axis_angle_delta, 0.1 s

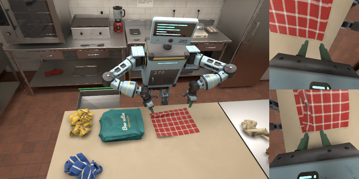R 367 -152 924, 14 34 -93, 96 17 20, 39. L 318 205 916, 9 0 -100, -100 0 -9, 39. Base. Camera 1280 -434 2004, -74 10 -67, 11 99 3

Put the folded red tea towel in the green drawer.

right rotation: 0.64 -0.69 -0.34 0.1
left position: 0.1 0.0 0.0; rotation: 0.00 0.00 -1.00 0.5
base: 0.0 0.0 0.0
